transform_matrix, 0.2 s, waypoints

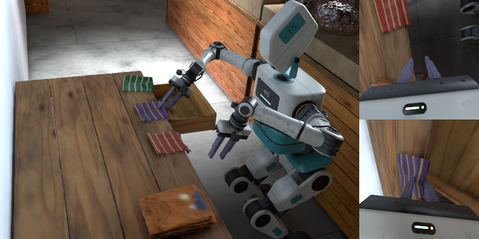R 562 -250 807, 69 18 -70, -71 -1 -71, 30. L 486 258 881, 27 -20 -94, -96 -1 -28, 40. Base. Camera 1077 1447 1864, -29 -80 -53, -95 30 6
right matrix: 0.132 -0.707 0.695 0.562 -0.983 -0.005 0.182 -0.250 -0.125 -0.707 -0.696 0.807; gripper: 0.030
left matrix: -0.045 -0.960 0.275 0.486 -0.979 -0.012 -0.202 0.258 0.198 -0.278 -0.940 0.881; gripper: 0.040
base: 0.000 0.000 0.000

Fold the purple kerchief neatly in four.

right matrix: 0.131 -0.710 0.692 0.558 -0.983 -0.003 0.183 -0.251 -0.128 -0.704 -0.698 0.813; gripper: 0.021
